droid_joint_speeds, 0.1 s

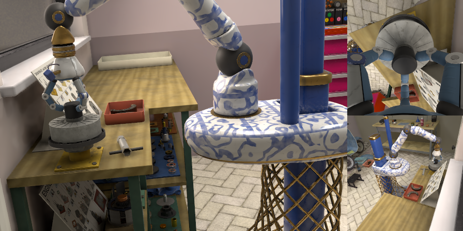R joints -21 29 -10 88 5 64 58, 543 116 952, 0 -1 -100, 66 -75 0, 47, tips 0 -33 133, 27 15 132, -27 15 132. Torso joints 478. Camera 325 1209 1225, -5 -96 -28, -99 8 -7

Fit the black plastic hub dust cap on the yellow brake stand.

[-0.02, -0.11, -0.06, -0.32, 0.01, 0.45, 0.21, 0.58, 0.000, -0.037, 0.032, 0.016, 0.023, 0.022, -0.024, 0.023, 0.022, 0.000]
